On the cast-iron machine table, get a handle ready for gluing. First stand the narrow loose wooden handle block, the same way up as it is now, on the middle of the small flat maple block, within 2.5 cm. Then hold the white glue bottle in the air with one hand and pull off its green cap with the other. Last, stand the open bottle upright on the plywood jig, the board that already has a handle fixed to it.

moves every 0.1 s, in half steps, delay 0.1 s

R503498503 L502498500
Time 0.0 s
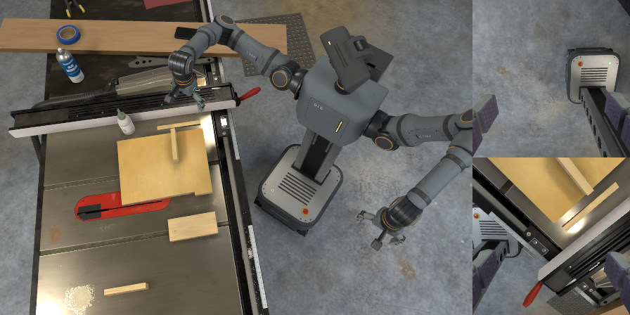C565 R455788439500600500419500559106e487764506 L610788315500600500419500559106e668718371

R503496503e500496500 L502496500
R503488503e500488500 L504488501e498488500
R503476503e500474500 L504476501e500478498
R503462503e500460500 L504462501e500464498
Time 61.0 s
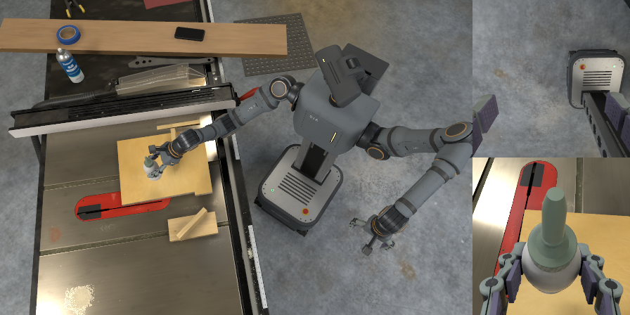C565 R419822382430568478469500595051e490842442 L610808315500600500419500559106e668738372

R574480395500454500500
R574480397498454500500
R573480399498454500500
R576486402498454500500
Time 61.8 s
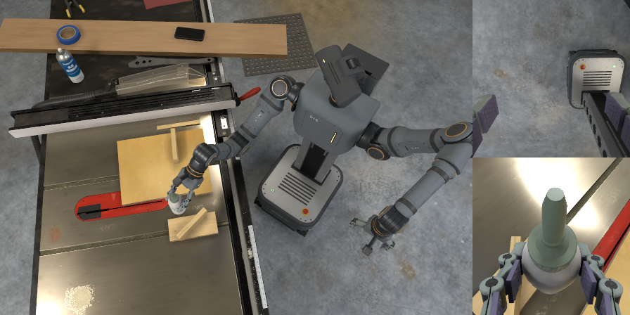C565 R447819347453568444423499564051e504842422 L610808315500600500419500559106e668738372

R594510429498454500500
R594512431500454500500
R594512431500454500500 L501498502500500500460
R596514431500454500500 L501498502500500500460
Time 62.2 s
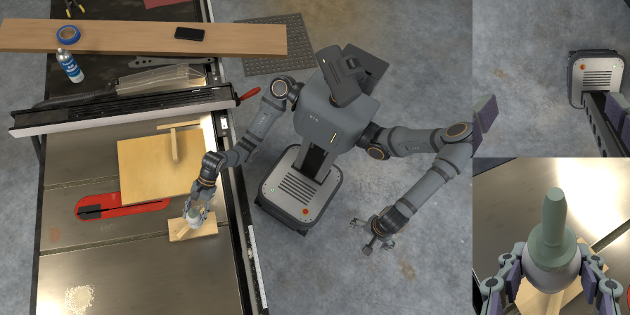C565 R464821334471568433408499539051e512844416 L610808315500600500419500559106e668738372

R596512431498454500500 L501498502500500500460
R593510435499456498500
R585508441499460498500 L501498504500500500460
R567506455500468500500 L501498504500500500460
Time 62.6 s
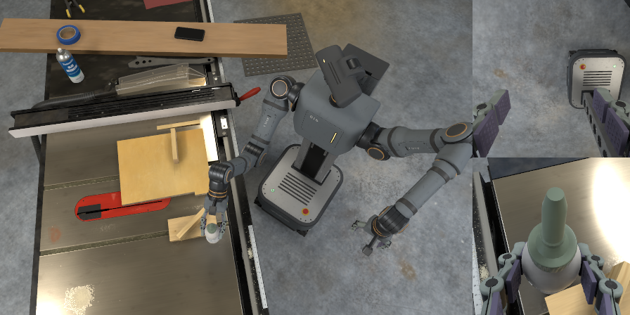C565 R483824320492568427401500510051e520842410 L610808315500600500419500559067e668738372

R545504470500476500500 L499498504500500500468
R524500486
hold
hold
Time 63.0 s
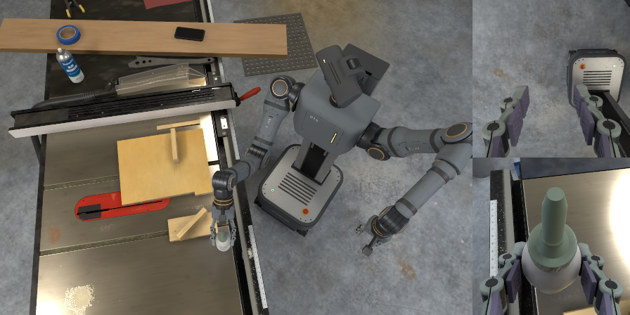C565 R487825316498568427400500503051e522841408 L610808315500600500419500559041e668737372

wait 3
R499498504
hold
R496498507 L500496506
L502496507
hold
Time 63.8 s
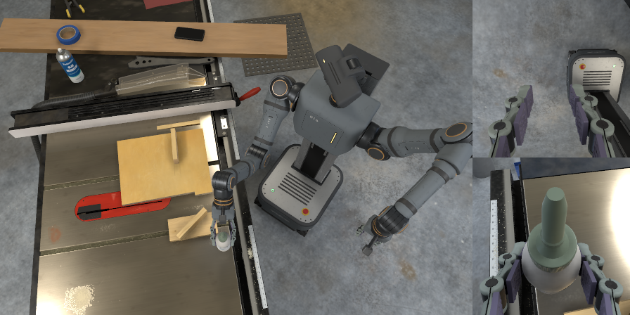C565 R487825317498568427400500503051e522841408 L610808315500600500419500559041e668737372

hold
hold
L498498501502500509500
L496498499504500517500
L497498495508500527500
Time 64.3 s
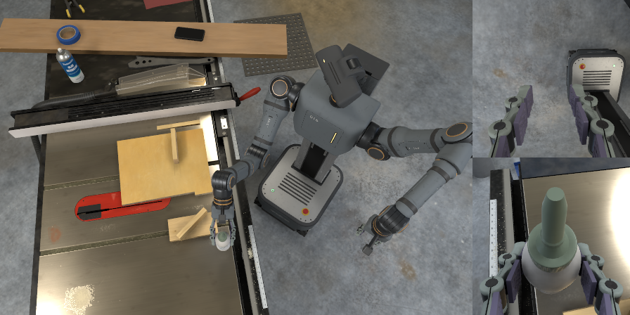C565 R486825317498568427400500503051e522841408 L610808315498600501419497559041e671740371

L500498494509498529500
L497498495509498529500
L497496497506498524500
L496496501504500516500
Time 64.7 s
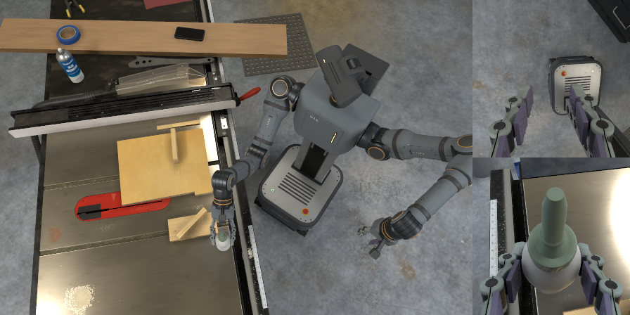C565 R487825317498568427400500503051e522841408 L610808314480598506421480558041e682752365

hold
L499498504
hold
hold
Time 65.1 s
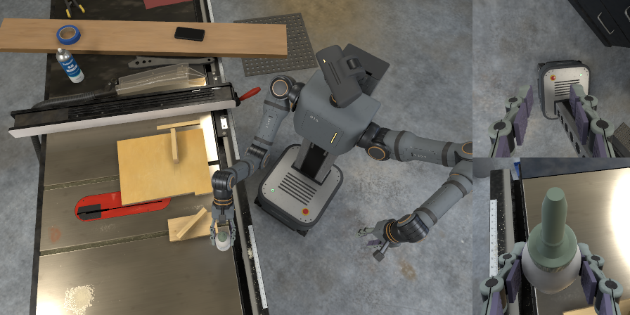C565 R487825317498568427400500503051e522841408 L609808313475597508422475557041e684754364

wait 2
L501498502498498500500
L500498494494498500500
L498500475484496500500
L496498451473494499500
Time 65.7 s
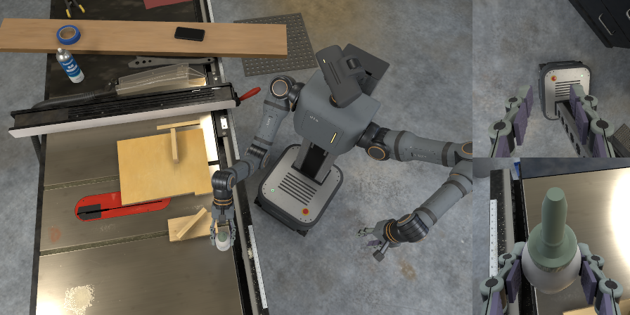C565 R487825317498568427400500503051e522841408 L609808311475597504421477557041e684754364

L493496428459490498500
L488486408449490499500
L482472392435494502500
L475452380425500504500
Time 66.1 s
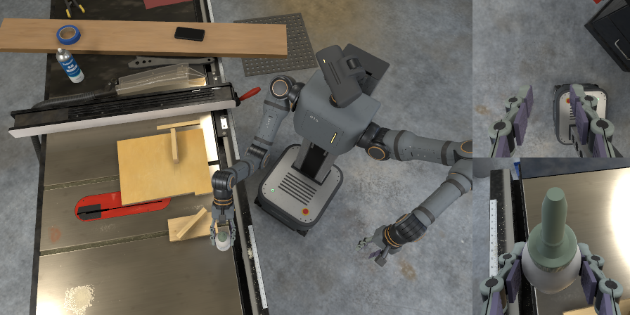C565 R487825317498568427400500503051e522841408 L607807296476594475418494557041e681751365

L462430379416508506500
L446410387411518509500
L424392409409530510500
L403382434412542513500
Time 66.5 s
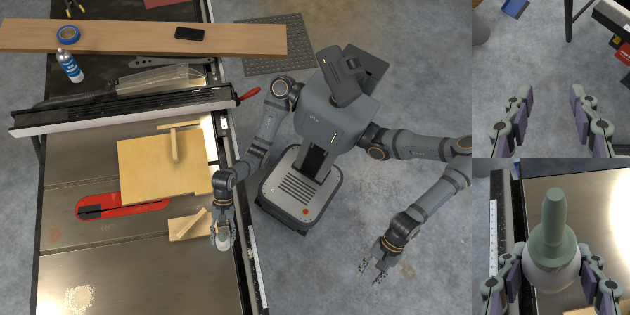C565 R487825317498568427400500503051e522841408 L600795277470573439422518559041e677746367

L385386467420554515500
L372402499432562516500
L372430523451568521500
L384464535479566528500
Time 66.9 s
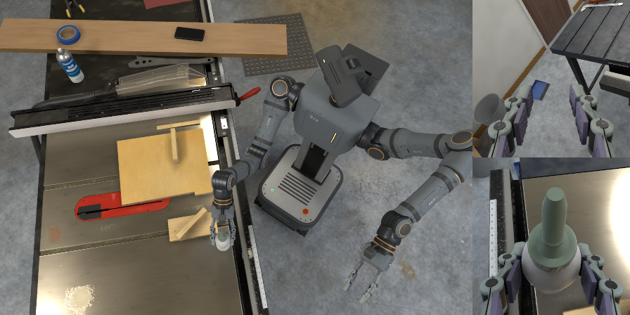C565 R487825317498568427400500503051e522841408 L580777270443537426440542568041e670741367

L405496532506560533500
L430526532530556528500
L451554537546552516500
L472574545553546503500
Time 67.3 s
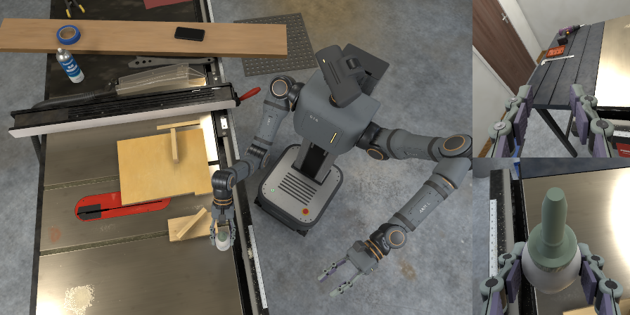C565 R487825317498568427400500503051e522841408 L562779276414528458465526590041e664742360

L490580547555540493500
L504580549553532487500
L514576543548526481500
L517566537540518479500
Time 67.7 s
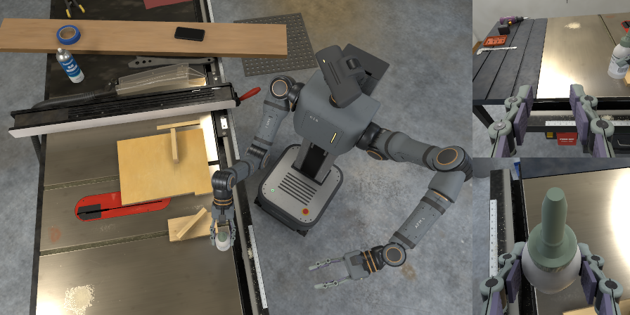C565 R487825317498568427400500503051e522841408 L562793284410542489486496599041e660745353

L518552527532514481500
L514534520520508486500
L509518515510504492500
hold
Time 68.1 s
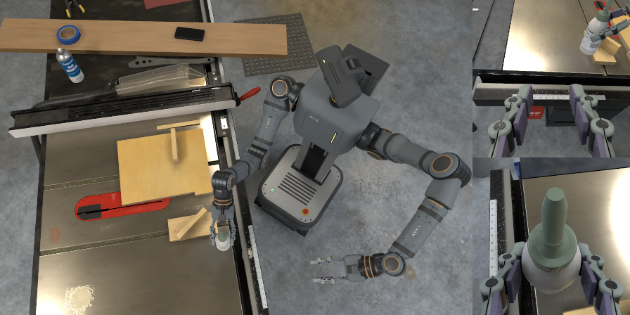C565 R487825317498568427400500503051e522841408 L564801287414551502491482598041e657747351

L503498505500500498500
hold
hold
L499498504
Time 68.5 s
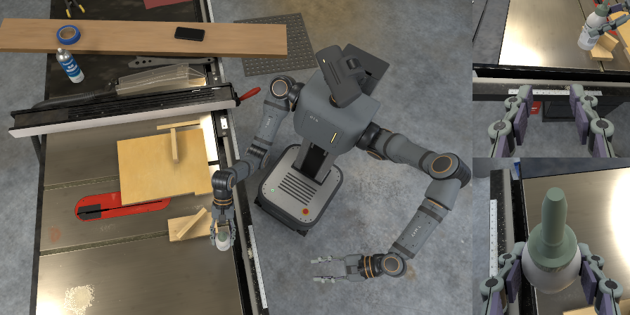C565 R487825317498568427400500503051e522841408 L564801287415552502491481598041e657747351

E506500
E523500
E551500
E582500
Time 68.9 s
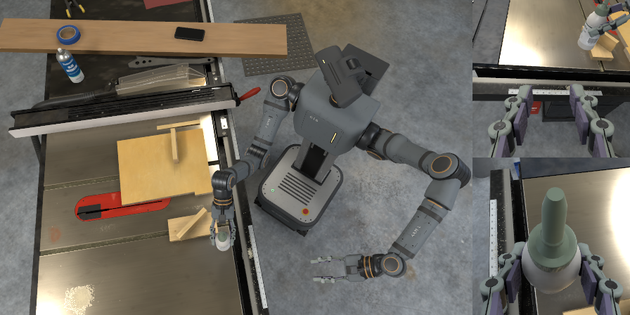C565 R487825317498568427400500503051e522841408 L564802287415552502491481598041e657747351

E612500
E637500
E655500
E666500
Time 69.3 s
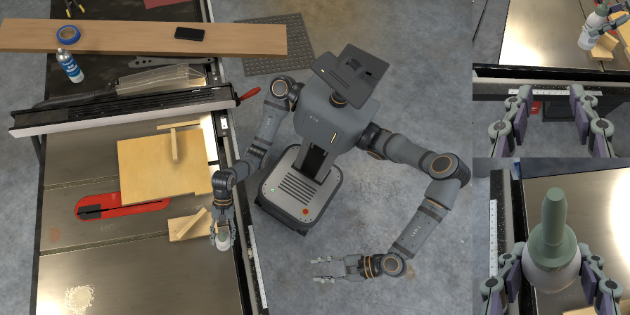C565 R487825317498568427400500503051e522841408 L564802287415552502491481598041e657747351

E668500
E662499
E648499
E626500
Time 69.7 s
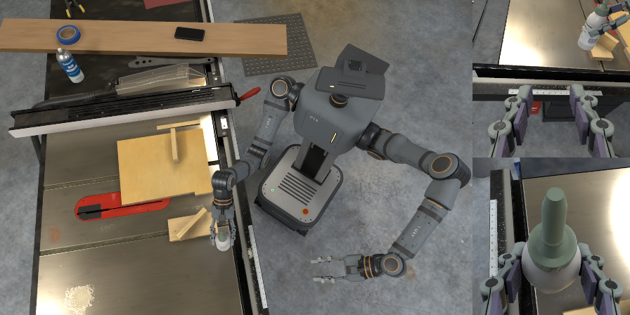C565 R487825317498568427400500503051e522841408 L564802287414552502491481598041e657747351

E598500
E565500
hold
hold
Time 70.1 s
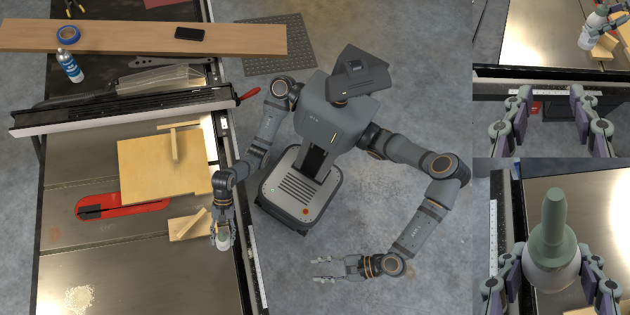C565 R487825317498568427400500503051e522841408 L564802287414552502491481598041e657747351

hold
hold
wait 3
E494500
E474499
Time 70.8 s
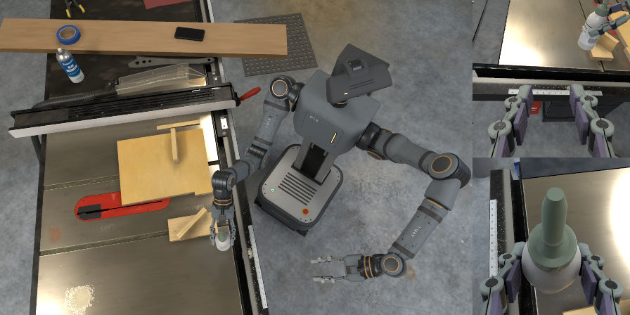C565 R487825317498568427400500503051e522841408 L564802287415552502491481598041e657747351

E445497
E412495
E382494
E359493
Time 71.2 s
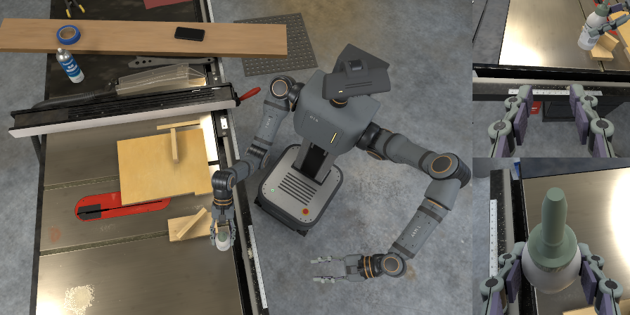C565 R487825317498568427400500503051e522841408 L564802287414552502491481598041e657747351

E345492
E342492
E350492
E369493
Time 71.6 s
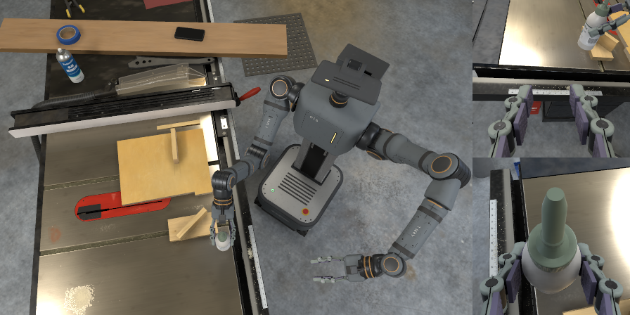C565 R487825317498568427400500503051e522841408 L564802287415552502491481598041e657747351

E396494
E430496
hold
hold
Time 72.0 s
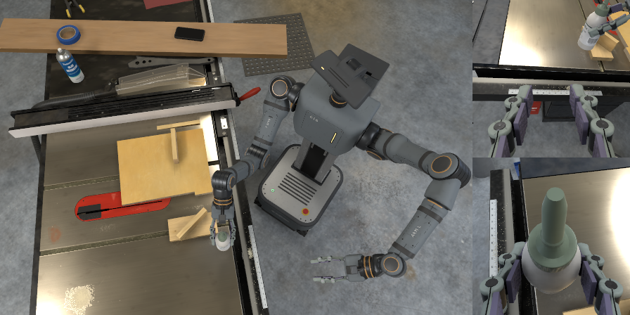C565 R487825317498568427400500503051e522841408 L564802287414552502491481598041e657747351

hold
hold
hold
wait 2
L490506515489492510500
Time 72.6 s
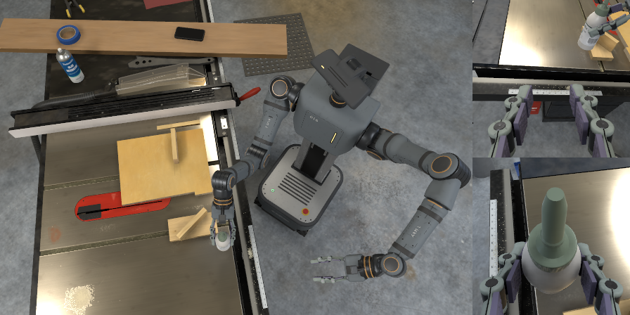C565 R487825317498568427400500503051e522841408 L564802287414552502491481598041e657747351

L484514525481484519500
L482520536475478522500
L490518539476476520500
L496516540476474516500
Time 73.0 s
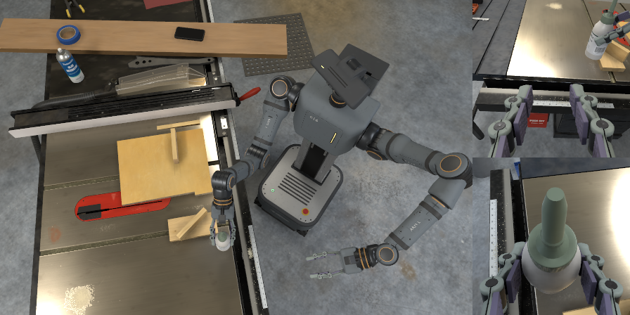C565 R487825317498568427400500503051e522841408 L561805292410541486481493598041e668751353

L502514539478476512500
L506510536484480507500
L508510533490486501500
L510506530491488499500
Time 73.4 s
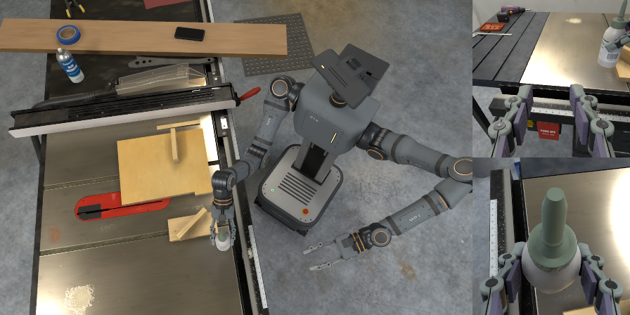C565 R487825317498568427400500503051e522841408 L562807298411533470468501595041e680761353

L509500527490486501500e539556498
L510494530488486500500e540572497
L511492528488486500500e536586494
L511498531490490496500e536606492
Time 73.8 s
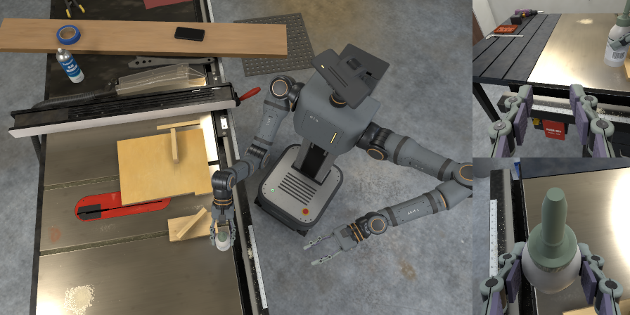C565 R487825317498568427400500503051e522841408 L563807302414531460460508591041e687774353

L509498524e527618491
L506498518496500500500e512626484
L498498515499502506500e501618487
L489502517502502515500e491614492
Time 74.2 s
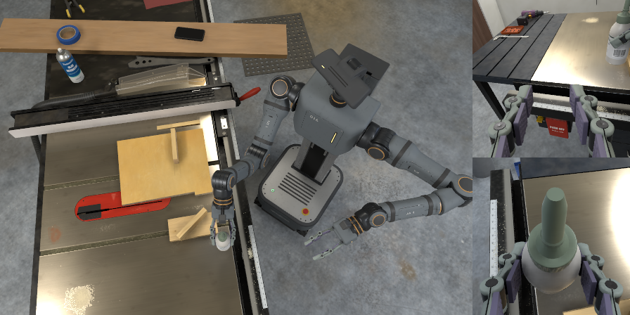C565 R487825317498568427400500503051e522841408 L563808306414529458459510591041e691796350

L483500520504500519500e484630492
L481500523503500518500e462658500
L482494522503498514500
L485494521
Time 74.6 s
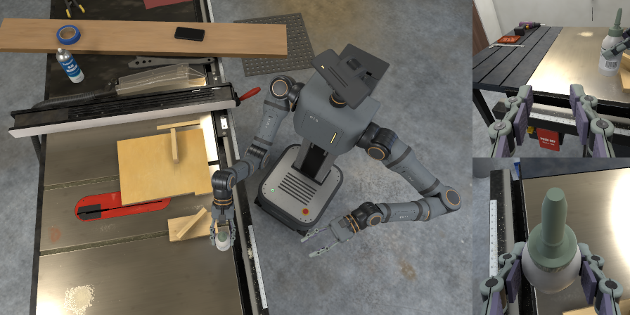C565 R487825317498568427400500503051e522841408 L560808308412521458458504591041e685821350

L485490512503500502500
L482488510503506499500
L474488505504510498500
L465488504503516495500
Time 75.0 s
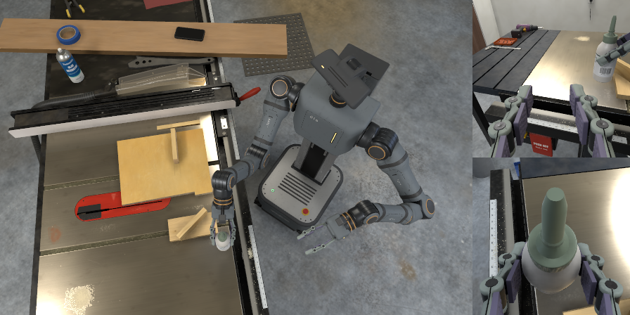C565 R487825317498568427400500503051e522841408 L556806310411522460460502592041e672840350

L453488499504520490500
L444488498503524488500
L434486496503528488500
L427486497502530485500
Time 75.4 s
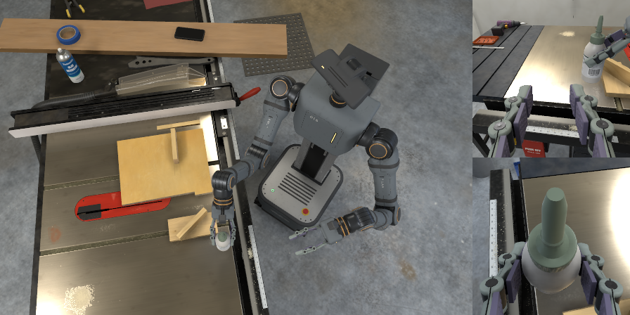C565 R487825317498568427400500503051e522841408 L545804308407529476476502597041e643852349

L420486495501532484500
L415484497500534481500
L409484498501534479500
L408482499500534477500
